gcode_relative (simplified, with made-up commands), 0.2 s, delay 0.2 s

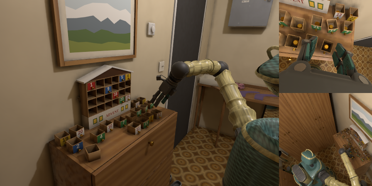R 555 -273 118, 46 -22 -86, -41 -91 1, 59. Camera 368 634 468, 30 -90 -32, -94 -33 3

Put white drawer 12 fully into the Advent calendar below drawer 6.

G91 G1 X-14.0 Y0.7 Z-11.1 A0.2 B-0.3 C-0.6 S59.2
